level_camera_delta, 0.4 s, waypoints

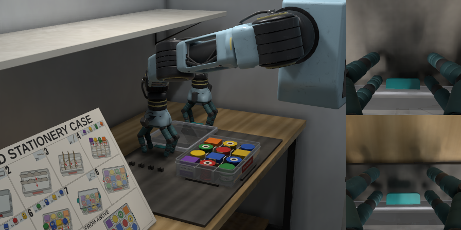R 92 547 1661, 0 100 -1, 88 0 -47, 61, tips 19 -39 131, 19 39 131, -19 39 131, -19 -39 131. L -51 548 1397, 0 100 0, -88 0 47, 62, tips 19 39 131, 19 -39 131, -19 -38 131, -19 39 131. Base. Camera 580, 0 30 95, 100 1 0

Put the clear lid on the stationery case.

R500503500500500500481t500512500i500488500m500488500r500512500 L500503500500500500481t500488500i500512500m500512500r500488500 B500500500
